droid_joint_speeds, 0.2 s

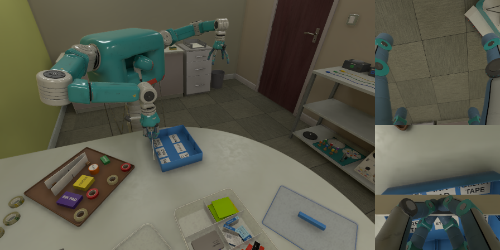R joints 71 66 -77 113 85 -77 -30, 419 -267 116, -1 1 -100, -4 100 1, 0, tips 0 -6 121, 7 0 122, 0 7 122, -7 0 122. L joints 36 94 -19 113 101 -100 123, 364 455 276, 0 0 -100, 0 -100 0, 126, tips 0 73 123, 73 0 123, 0 -73 123, -73 0 123. Torso joints 423. Base. Camera 937 -741 645, -47 68 -56, 82 57 0

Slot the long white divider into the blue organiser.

[0.27, -0.84, -0.17, -0.71, -0.01, -0.02, -0.30, 1.00, 0.000, 0.000, 0.000, 0.000, 0.000, 0.000, 0.000, 0.000, 0.000, 0.000, 0.000, 0.000, -0.02, -0.01, -0.01, 0.00, -0.02, 0.02, 0.00, 0.00, 0.000, 0.000, 0.000, 0.000, 0.000, 0.000, 0.000, 0.000, 0.000, 0.000, 0.000, 0.000, 0.009, 0.000, 0.000, 0.00]
